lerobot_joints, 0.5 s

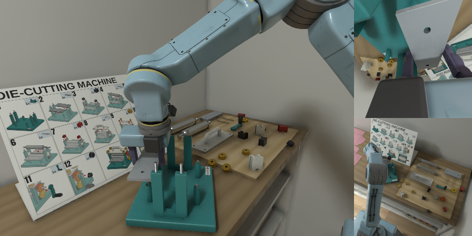R joints 3 34 42 99 -60 72 -89, 539 184 93, 12 -18 -98, 82 57 0, 53. Torso joints 453. Base. Camera 227 464 336, 64 -70 -32, -75 -66 -3
{"j1.pos": 3.2, "j2.pos": 33.6, "j3.pos": 41.8, "j4.pos": 99.2, "j5.pos": -59.6, "j6.pos": 71.8, "j7.pos": -89.2, "grip.pos": 74, "t1.pos": 453.0, "forward.pos": 0.0, "left.pos": 0.0, "turn_left.pos": 0.0}

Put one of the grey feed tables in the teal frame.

{"j1.pos": 4.1, "j2.pos": 33.1, "j3.pos": 42.2, "j4.pos": 101.7, "j5.pos": -59.1, "j6.pos": 69.4, "j7.pos": -87.5, "grip.pos": 66, "t1.pos": 453.0, "forward.pos": 0.0, "left.pos": 0.2, "turn_left.pos": 0.0}
